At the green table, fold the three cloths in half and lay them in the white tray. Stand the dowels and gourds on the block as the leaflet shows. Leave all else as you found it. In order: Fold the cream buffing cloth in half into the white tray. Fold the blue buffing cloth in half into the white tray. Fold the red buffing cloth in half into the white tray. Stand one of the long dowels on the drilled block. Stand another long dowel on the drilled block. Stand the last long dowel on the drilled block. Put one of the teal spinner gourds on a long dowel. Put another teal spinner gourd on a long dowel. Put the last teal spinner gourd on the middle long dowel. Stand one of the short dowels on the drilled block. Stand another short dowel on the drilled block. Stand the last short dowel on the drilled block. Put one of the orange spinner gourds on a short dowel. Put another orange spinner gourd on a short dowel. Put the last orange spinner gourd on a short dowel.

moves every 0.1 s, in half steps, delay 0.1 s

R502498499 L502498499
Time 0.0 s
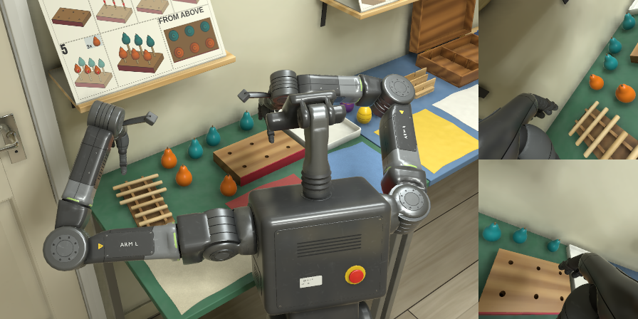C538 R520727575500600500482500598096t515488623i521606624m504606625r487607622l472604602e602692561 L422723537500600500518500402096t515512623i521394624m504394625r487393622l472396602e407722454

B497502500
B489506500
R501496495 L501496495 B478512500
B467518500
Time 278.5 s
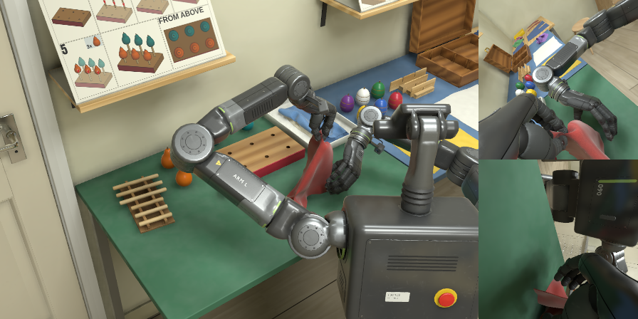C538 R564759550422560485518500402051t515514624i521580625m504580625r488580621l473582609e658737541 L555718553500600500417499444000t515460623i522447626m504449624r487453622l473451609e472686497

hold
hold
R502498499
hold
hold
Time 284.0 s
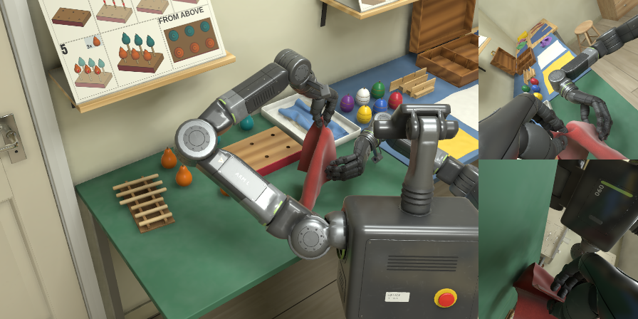C538 R564748550404524484517500401007t515534625i521559625m504554626r488559621l472560610e663750537 L555707553500600500418500443000t515460623i522447626m504449624r487453622l473451609e475682497

Rt500505500i500495500m500494500r500496500l500494500
Rt500505500i500495500r500496500l500494500
Rt500506500i500495500r500496500l500494500
Rt500508499i500494499r500496500
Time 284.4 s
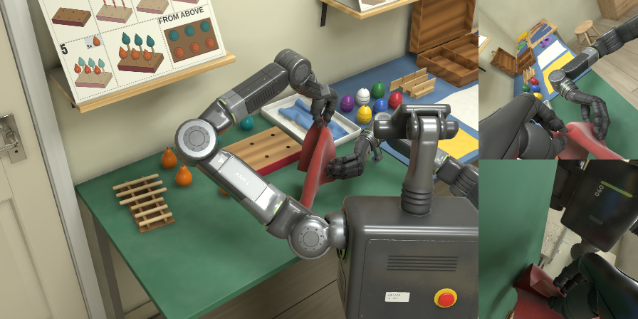C538 R564748550404524484517500401000t515538625i521555626m503548627r488555621l472553610e663750537 L555707553500600500418500443000t515460623i522447626m504449624r487453622l473451609e475682497

Ri500493499r500496500
Rt500506498i500496499m501497498r500495500
Rt500514495i499493497m501495497
Rt501521492i498489496m501493496
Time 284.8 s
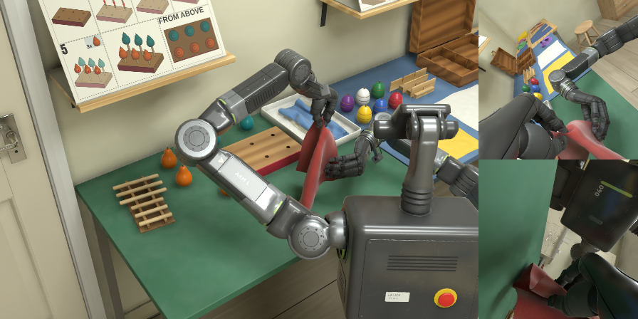C538 R564748550404524484517500401000t516539626i522552626m503549627r488550622l472549610e663750537 L555707553500600500418500443000t515460623i522447626m504449624r487453622l473451609e475682497

Rt502525490i498487495m501492495
hold
hold
hold
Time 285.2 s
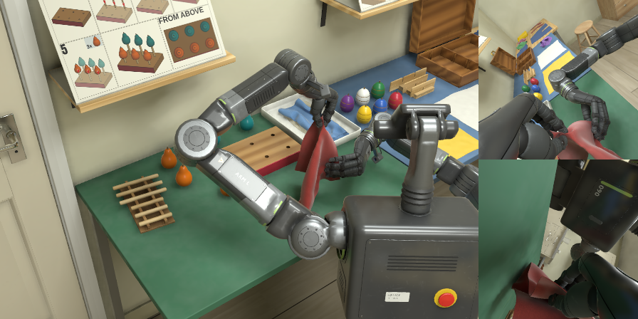C538 R564748550404524484517500401000t516541625i521552626m504548626r488547621l472548610e663750537 L555707553500600500418500443000t515460623i522447626m504449624r487453622l473451609e475682497

hold
hold
hold
hold
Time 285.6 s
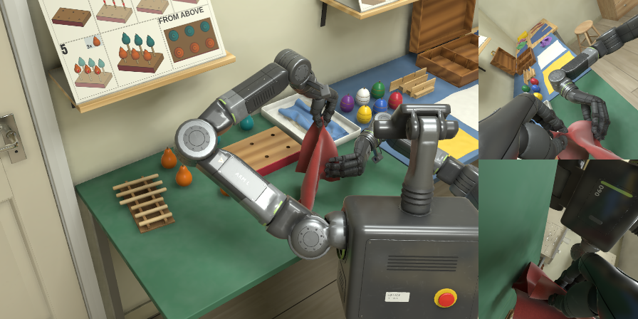C538 R564748550404524484517500401000t516541625i521552626m504549626r488547621l472548610e663750537 L555707553500600500418500443000t515460623i522447626m504449624r487453622l473451609e475682497

hold
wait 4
R503494494500504496500 L500494500
R505490488500510493500
R507484484500514488500e525498495 L498492501
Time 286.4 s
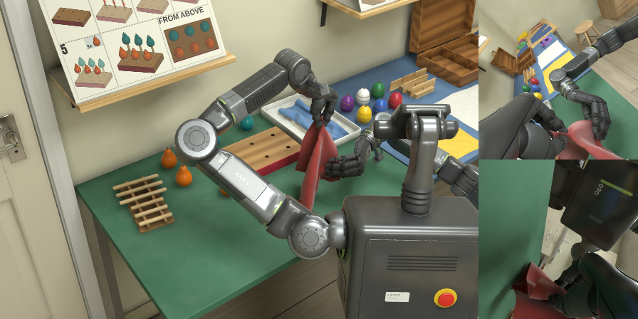C538 R564747549404525486515500401000t516541625i521552626m504549626r488547621l472548610e664750536 L555707553500600500418500443000t515460623i522447626m504449624r487453622l473451609e475682497

R509482483501518486500e524502493 L498490504
R508480482500520484500 L496488505
R507480480500520484500 L496490505
R507478480501518486500 L496492505
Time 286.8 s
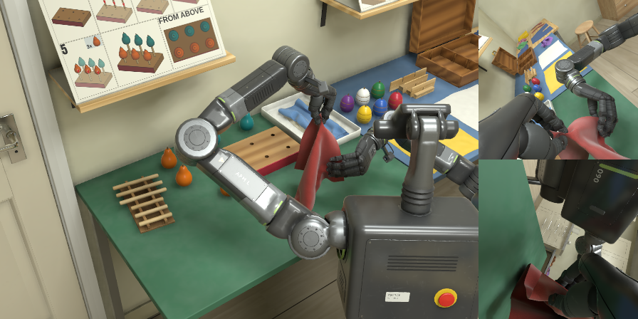C538 R565744546406535498502499400000t516541625i521552626m504548626r488547621l472548610e669749535 L554705554500600500418500443000t515460623i522447626m504449624r487453622l473451609e475682497

R507478480501518486500 L496492505
R507476480498518485500 L494490506503500501500
R507476480498518485500 L496490505
R509476479495518484500 L496492505504500502500
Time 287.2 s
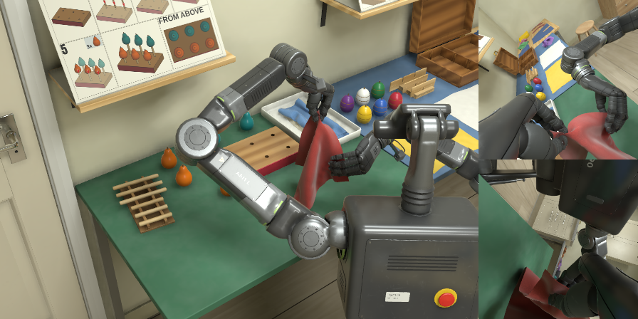C538 R566741543412546510488499401000t516541625i521552626m504548626r488547621l472548610e675744535 L552704556500600501418501443000t515460623i522447626m504449624r487453622l473451609e475682497

R508474477495518484500 L496492505504500502500
R508472477495518484500 L493492504504500502500
R507472475494518485500e515450503 L493492504504500502500
R507470475494518485500 L494492506504500502500
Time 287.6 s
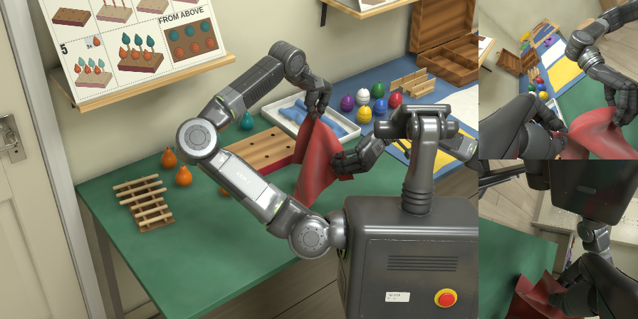C538 R568736539419556520475498403000t516541625i521552626m504548626r488547621l472548610e679736536 L551703557498600503418501443000t515460623i522447626m504449624r487453622l473451609e475682497

R508470477493518483500 L496492505504500502500
R506468478494518482500 L496494505504500502500
R504470479495518484500 L495494503504500502500
R502468480495518484500 L493494504504500502500
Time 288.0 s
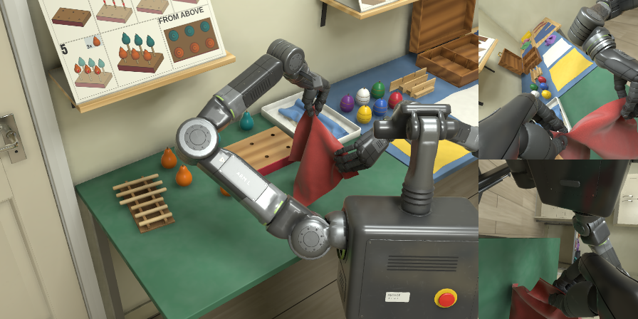C538 R569731535430566527462498407000t516542625i521552626m504548626r488547621l472548610e681725536 L549702559497600506418501443000t515460623i522447626m504449624r487453622l473451609e475682497

R502468483494518485500 L493492504504500502500
R501466486494518485500 L494492506504500502500
R497466488494518485500e488436495 L496492505504500502500
R497466490492518486500e485440495 L496494505504500502500
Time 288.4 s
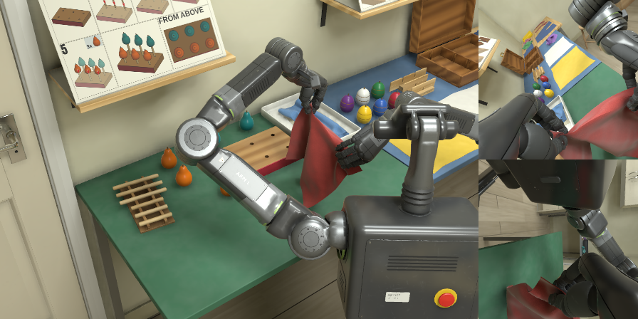C538 R570725533442575532450499413000t516542625i521553626m504548626r488547621l472548610e680713536 L547701560495600508418501443000t515460623i522447626m504449624r487453622l473451609e475682496

R496466493490518487500 L494494506504500502500
R497464495488518486500 L494494506504500502500
R495462496488516486500 L496494505504500502500
R495462496489518488500 L496494505505500504500
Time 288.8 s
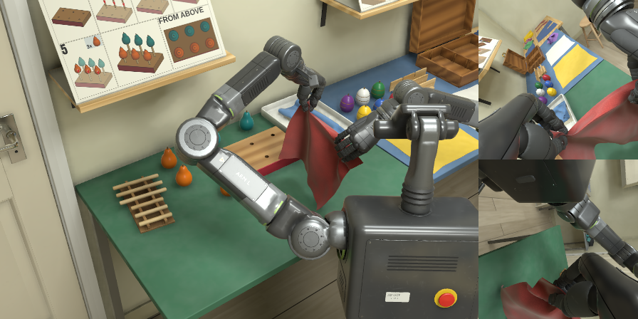C538 R569718532454582533440498420000t516542625i521553626m504548626r488547621l472548610e677702535 L546700562494599510418501443000t515460623i522447626m504449624r487453622l473451609e475681496

R495462496489518488500 L494494506
R496460493489518488500 L494494506504500502500
R495458496489518488500e480454486 L494494506504500502500
R495458496490518487500 L494494506504498502500e500504504
